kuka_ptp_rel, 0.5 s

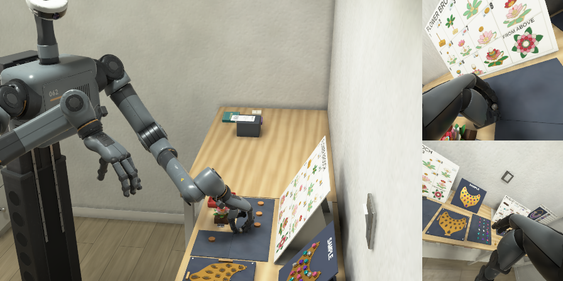R joints 31 67 -17 131 54 -90 52, 540 -239 356, 0 0 -100, 100 0 0, 96, tips 17 -13 122, 29 106 123, 6 107 125, -18 107 121. L joints 32 12 -34 61 -9 -81 91, 648 202 16, -1 1 -100, -59 -81 0, 18, tips 17 -29 123, 25 -64 125, 6 -64 124, -13 -40 67. Torso joints 738. Base. Camera 1413 -1120 967, -51 77 -38, 84 55 -2

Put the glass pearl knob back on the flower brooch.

L: GRIP(3.1)
L: SET_thumb({thumb_x 0.1, thumb_y -2.5, thumb_z 0.0})
L: SET_index({index_x -1.5, index_y 5.7, index_z 0.2})
L: SET_middle({middle_x 0.0, middle_y 4.6, middle_z 0.1})
